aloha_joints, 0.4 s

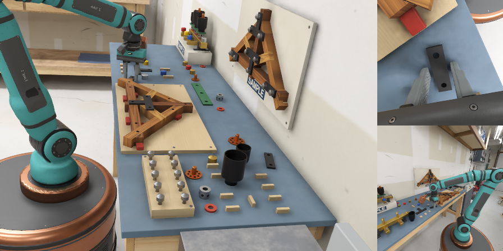R joints -19 -23 133 0 70 -39, 388 111 14, 0 0 -100, -85 53 0, 34. Base. Camera -62 -1352 560, 41 80 -44, 91 -40 10
[-0.329, -0.393, 2.319, -0.002, 1.215, -0.685, 0.31, 0.000, 0.000, 0.000]

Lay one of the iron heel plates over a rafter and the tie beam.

[-0.330, -0.392, 2.321, -0.001, 1.212, -0.685, 0.00, 0.000, 0.000, 0.000]
